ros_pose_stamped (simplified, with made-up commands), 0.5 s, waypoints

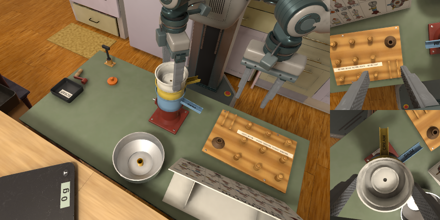R 542 60 243, 0 0 -100, 70 71 0, 105. L 511 311 246, 0 0 -100, 1 -100 0, 63. Base. Camera 970 275 716, -51 -28 -82, -50 87 2
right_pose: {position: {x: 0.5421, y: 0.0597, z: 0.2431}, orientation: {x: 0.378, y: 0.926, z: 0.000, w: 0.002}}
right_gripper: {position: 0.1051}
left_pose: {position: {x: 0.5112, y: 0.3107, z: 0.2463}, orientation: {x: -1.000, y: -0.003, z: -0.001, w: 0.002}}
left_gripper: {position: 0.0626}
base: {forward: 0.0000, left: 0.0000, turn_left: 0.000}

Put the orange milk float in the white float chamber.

right_pose: {position: {x: 0.5421, y: 0.0582, z: 0.2536}, orientation: {x: 0.381, y: 0.925, z: -0.002, w: 0.002}}
right_gripper: {position: 0.1181}
left_pose: {position: {x: 0.5112, y: 0.3104, z: 0.2464}, orientation: {x: -1.000, y: -0.007, z: 0.001, w: -0.002}}
base: {forward: -0.0001, left: -0.0008, turn_left: 0.000}
